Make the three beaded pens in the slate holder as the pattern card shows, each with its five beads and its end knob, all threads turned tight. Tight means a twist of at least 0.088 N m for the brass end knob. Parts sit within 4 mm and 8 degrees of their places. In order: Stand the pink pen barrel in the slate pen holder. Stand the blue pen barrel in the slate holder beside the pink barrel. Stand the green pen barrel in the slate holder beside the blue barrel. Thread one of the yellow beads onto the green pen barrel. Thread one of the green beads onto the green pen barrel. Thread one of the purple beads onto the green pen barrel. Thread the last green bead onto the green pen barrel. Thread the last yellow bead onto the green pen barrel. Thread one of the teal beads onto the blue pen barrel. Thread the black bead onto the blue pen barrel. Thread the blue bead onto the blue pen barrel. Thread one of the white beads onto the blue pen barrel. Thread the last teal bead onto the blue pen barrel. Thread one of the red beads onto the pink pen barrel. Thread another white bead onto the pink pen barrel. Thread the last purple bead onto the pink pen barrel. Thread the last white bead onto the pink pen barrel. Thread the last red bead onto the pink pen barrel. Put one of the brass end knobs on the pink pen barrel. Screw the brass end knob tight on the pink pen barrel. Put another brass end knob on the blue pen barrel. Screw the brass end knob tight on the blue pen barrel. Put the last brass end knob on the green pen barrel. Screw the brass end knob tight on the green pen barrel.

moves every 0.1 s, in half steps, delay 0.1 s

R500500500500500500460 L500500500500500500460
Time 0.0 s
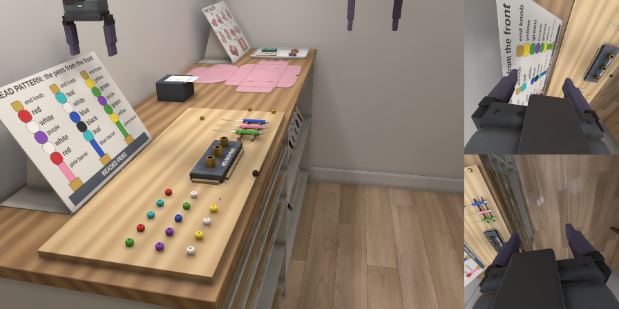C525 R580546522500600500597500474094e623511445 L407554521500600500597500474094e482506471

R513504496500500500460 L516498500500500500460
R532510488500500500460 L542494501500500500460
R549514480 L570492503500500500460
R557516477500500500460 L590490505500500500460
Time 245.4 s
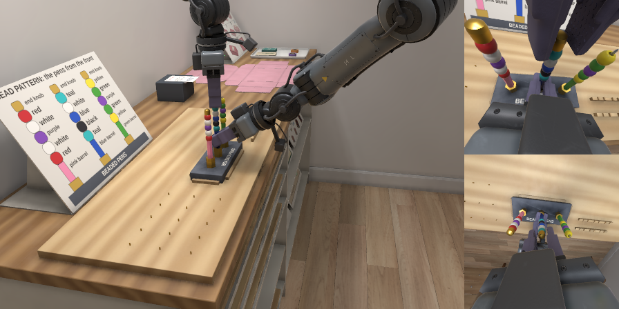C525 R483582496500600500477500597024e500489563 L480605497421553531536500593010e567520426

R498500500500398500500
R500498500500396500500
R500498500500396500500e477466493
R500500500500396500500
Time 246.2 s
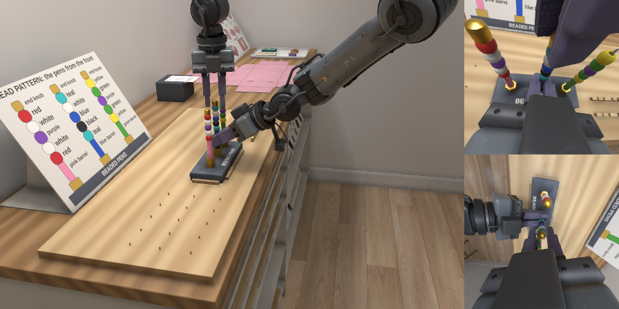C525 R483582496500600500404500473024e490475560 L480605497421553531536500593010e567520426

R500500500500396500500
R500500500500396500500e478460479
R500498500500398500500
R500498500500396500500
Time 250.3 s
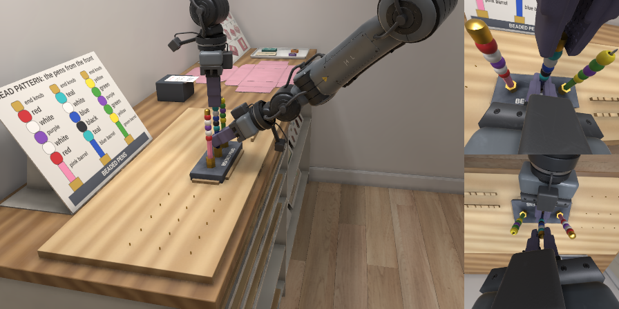C525 R483582496500600500475500403013e499488563 L480605497420552531536500593010e567520426

R500500500500604500500e500502500
R500500500500604500500e498496500
R502500500500604500500e502502500
R500500500500604500500e500500500
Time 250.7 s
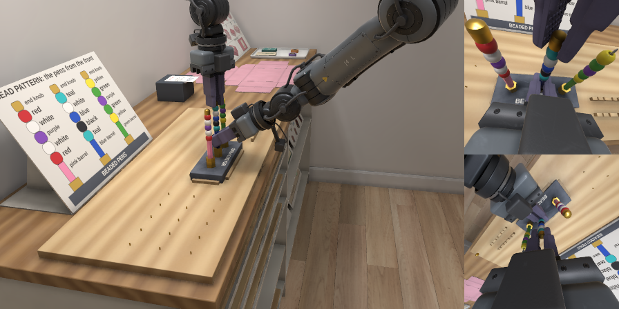C525 R483582496500600500413500451013e499488563 L480605497421552531536500593010e567520426

R500500500500604500500e500500500
R500500500500604500500e500500500
R500500500500604500500e496496499
R500500500500602500500e500500500
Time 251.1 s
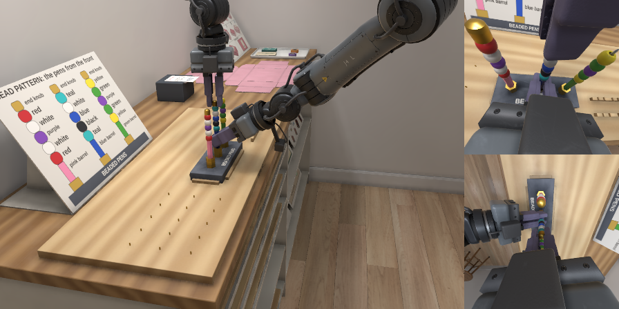C525 R483582496500600500404500529013e499488563 L480605497421552531536500593010e567520426

R500500500500604500500e502502500
R500500500500604500500e502504500
R500500500500604500500e498498500
R500500500500604500500
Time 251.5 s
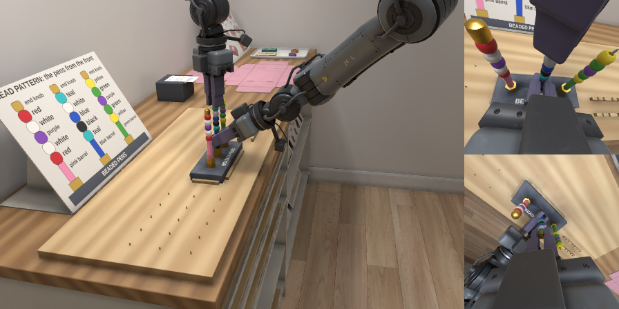C525 R483582496500600500454500589013e499488563 L480605497421553531536500593010e567520426

R500500500500602500500e514518500
R500500500500572500500
R500500500500528500500
hold
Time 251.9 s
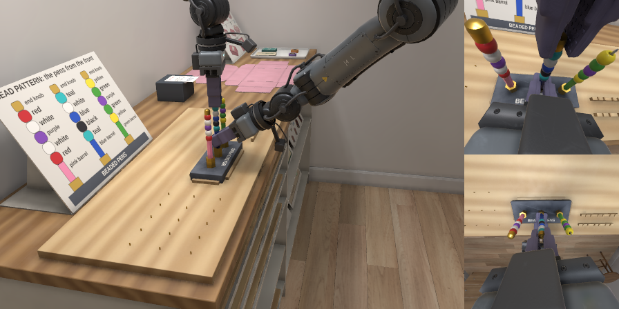C525 R483582496500600500514500599013e501491564 L480605497421553531536500593010e567520426

hold
R500500500500500500511
hold
hold
hold
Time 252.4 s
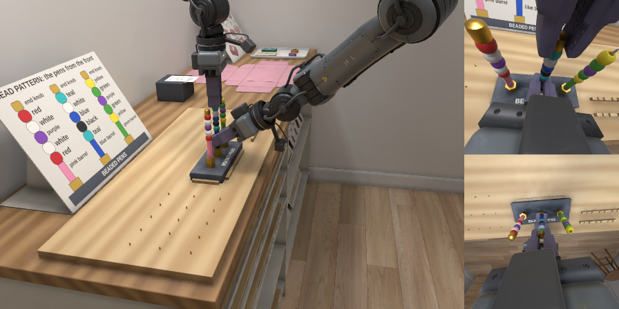C525 R483582496500600500515500599021e501491564 L480605497421553531536500593010e567520426

R500500500500486500500
R500500500500446500500
R500498500500412500500
R500498500500400500500e476470495
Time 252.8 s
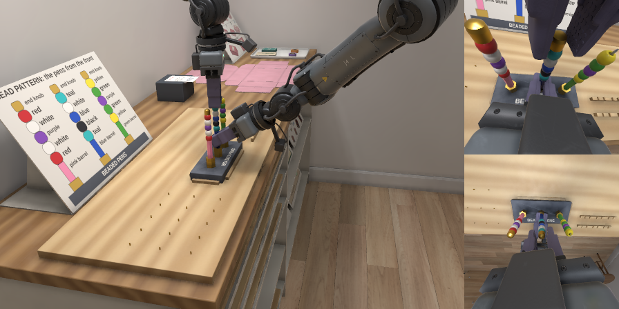C525 R483582496500600500487500599024e499489563 L480605497421553531536500593010e567520426

R500500500500396500500
R498500500500396500500
R500500500500396500500e477468491
R500500500500396500500
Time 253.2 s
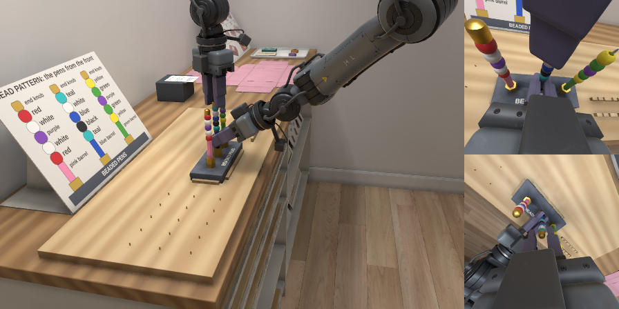C525 R483582496500600500420500560024e494482562 L480605497421553531536500593010e567520426

R500500500500396500500
R500498498500396500500e479466487
R500498500500398500500
R500500500500398500500
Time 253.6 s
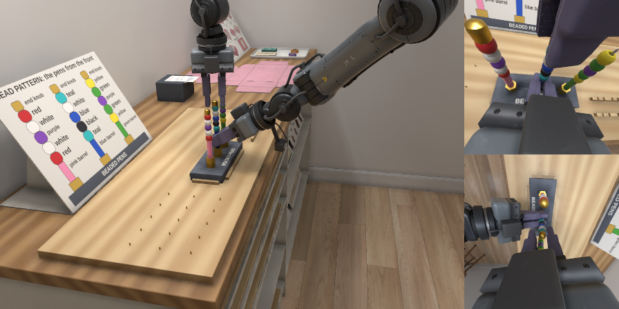C525 R483582496500600500401500483024e490475559 L480605497421553531536500593010e567520426

R502500500500396500500e480464481
R500500500500396500500
R498500500500396500500
R500500500500396500500
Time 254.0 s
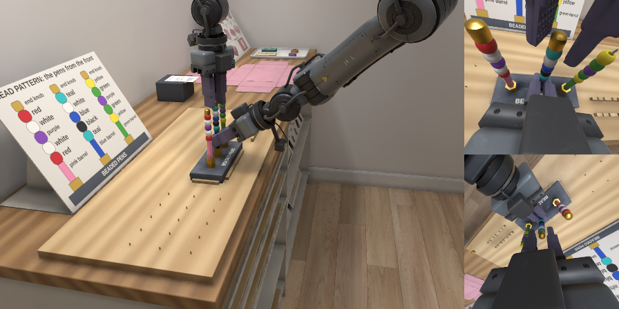C525 R483582496500600500443500418024e486467555 L480605497421553531536500593010e567520427

R500498500500396500500e490478487
R500500500500398500500e498496500
R500500500500396500500e498496498
R500500500500396500500e499496496
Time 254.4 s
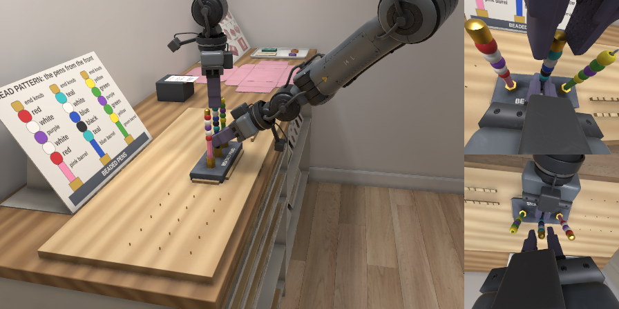C525 R483582496500600500520500402024e484464553 L480605497421553531536500593010e567520426

R500500500500396500500e502502502
R502500502500396500500e502504502
R500500502500398500500e498496498
R498500500500398500500e499498496
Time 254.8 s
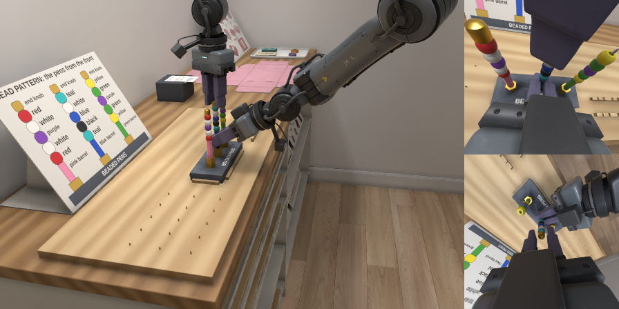C525 R483582496500600500585500447024e484464553 L480605497421553531536500593010e567520426

R500500498500396500500e500502498
R500500500500396500500e500500500
R500500500500396500500e501502504
R500500500500396500500
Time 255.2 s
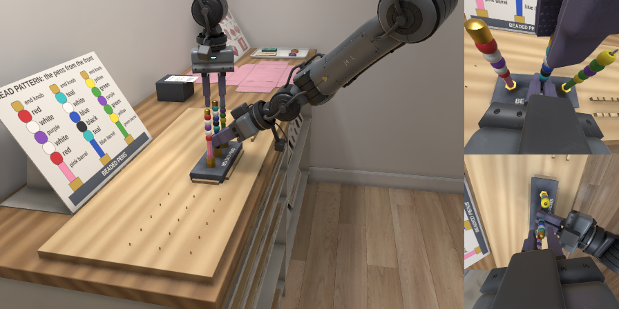C525 R483582496500600500597500524024e484464553 L480605497421553531536500593010e567520426

R500500500500410500500
R500500500500450500500
R502500500500486498500
hold
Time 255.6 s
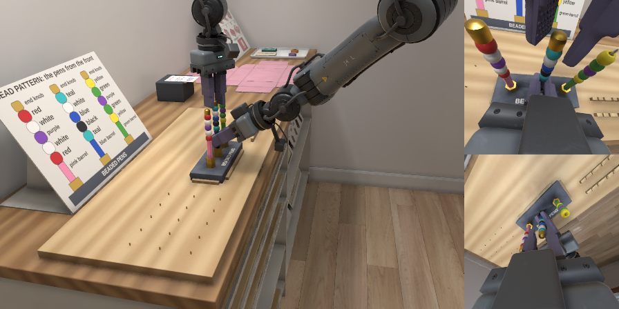C525 R483582496500600500572500569024e483461550 L480605497421553531536500593010e567520426

R498498500500500500485
hold
hold
hold
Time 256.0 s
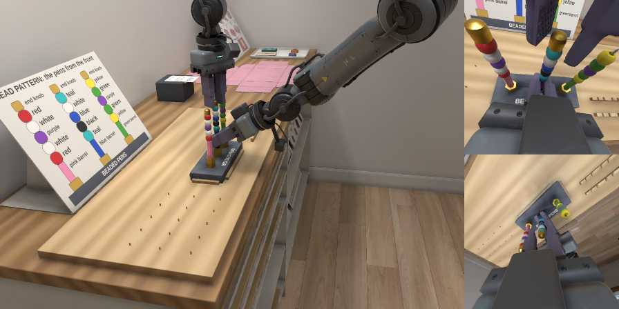C525 R483582496500600500572500570021e483460550 L480605497421553531536500593010e567520426

hold
hold
R500500500500514500495
R500500500500554500504
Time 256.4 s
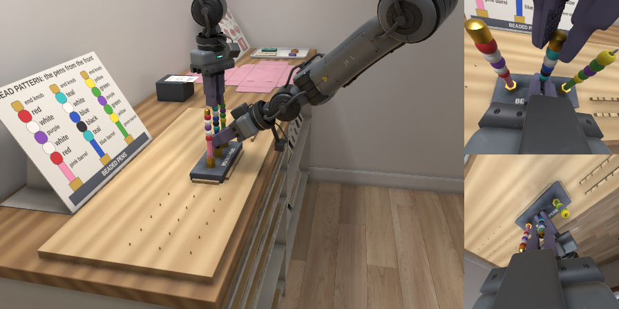C525 R483582496500600500573500568013e483461550 L480605497421553531536500593010e567520426

R500502500500588500500
R500502500500602500500
R500502500500604500500
R500502500500604500500
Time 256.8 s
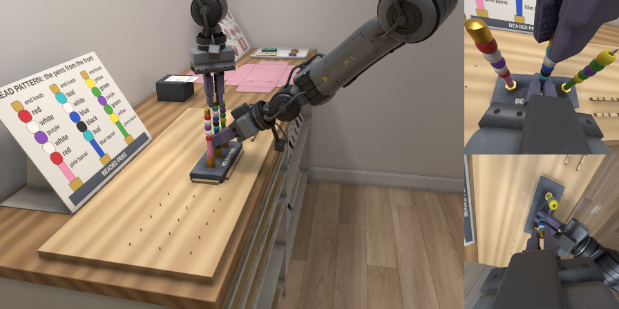C525 R483582496500600500600500508013e486469556 L480605497421553531536500593010e567520426

R502502500500602500500
R502500500500604500500
R502500500500604500500
R500502500500604500500
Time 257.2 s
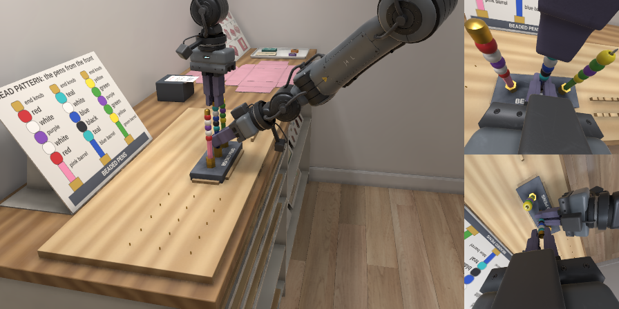C525 R483582496500600500575500434013e491477560 L480605497421552531536500593010e567520426

R500502500500602500500
R500502500500602500500
R502502500500604500500
R502500500500604500500
